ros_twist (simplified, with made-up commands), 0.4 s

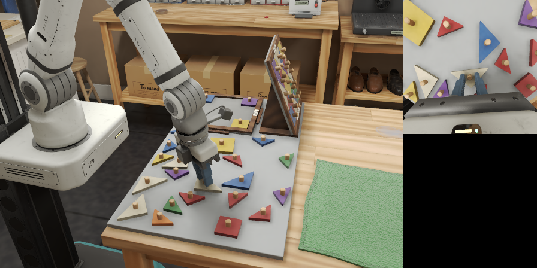R 506 -66 938, 11 13 -99, 78 -63 1, 22. Base. Camera 752 -755 1504, -29 80 -52, 95 31 -5

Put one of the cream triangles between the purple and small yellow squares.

twist: {linear: {x: 0.000, y: 0.000, z: 0.001}, angular: {x: 0.00, y: 0.00, z: 0.00}}
gripper: {position: 0.002}
cmd_vel: {linear: {x: 0.000, y: 0.000}, angular: {z: 0.000}}
